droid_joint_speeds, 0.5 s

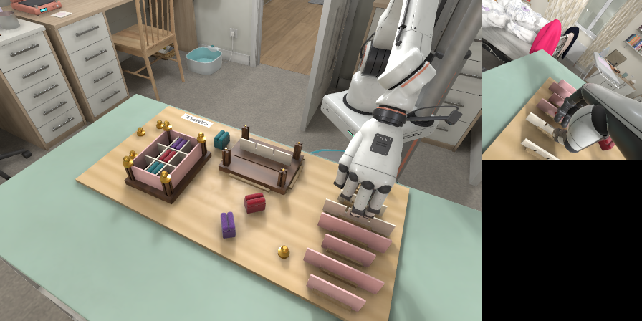R joints -50 7 115 -21 25 14, 438 452 87, 0 0 -100, 75 66 1, 12, tips 21 50 176, 33 83 178, 8 83 178, -14 57 93, -31 56 85. Torso joints 393. Camera 853 740 632, -25 -67 -70, -94 35 1

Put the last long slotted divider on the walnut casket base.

[0.00, 0.03, 0.02, -0.02, -0.06, 0.05, 0.92, 0.000, 0.000, 0.000, 0.000, 0.000, 0.000, 0.000, 0.000, 0.000, 0.000, 0.000, 0.000, 0.000, 0.000, 0.000, 0.000]
